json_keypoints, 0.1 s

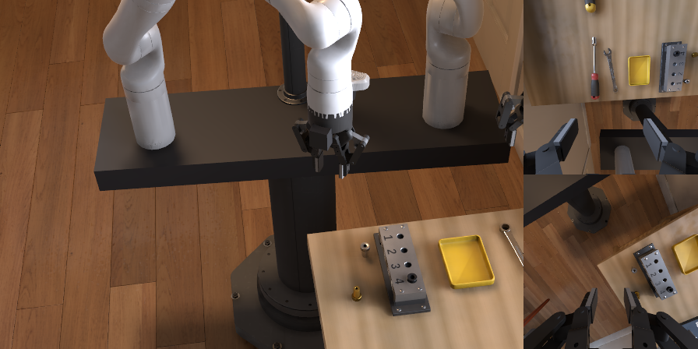R 449 51 202, 0 -1 -100, 44 90 -1, 38. L 485 397 266, 0 0 -100, 0 -100 0, 85. Camera 1546 -9 1291, -70 -4 -71, 2 100 -8
{"right": {"points": [449.8, 52.0, 321.8, 436.5, 24.9, 202.1, 462.0, 76.7, 201.5]}, "left": {"points": [484.7, 397.4, 386.0, 484.8, 344.7, 266.0, 484.9, 450.1, 266.0]}}

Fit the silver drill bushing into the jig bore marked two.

{"right": {"points": [471.3, 75.3, 285.8, 455.3, 51.6, 165.7, 487.7, 99.3, 165.8]}, "left": {"points": [484.9, 397.5, 385.8, 484.9, 344.8, 265.8, 485.0, 450.2, 265.8]}}
